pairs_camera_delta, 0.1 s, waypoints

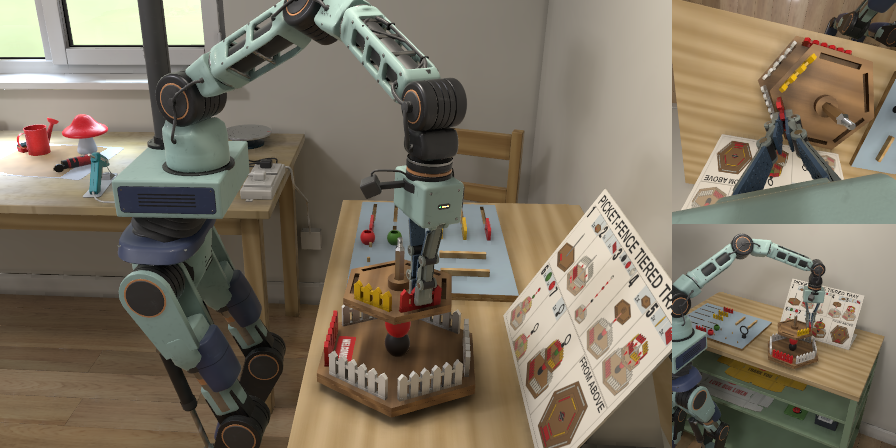R 126 97 1025, -1 91 41, -36 -38 85, 6. Base. Camera 701, -2 -91 -41

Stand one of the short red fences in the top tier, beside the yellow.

position x=+0 y=+2 z=+1 rotation rx=+0.4 ry=+0.0 rz=-1.1 grip=-6 | base forward=+0 left=+0 turn_left=+0.0
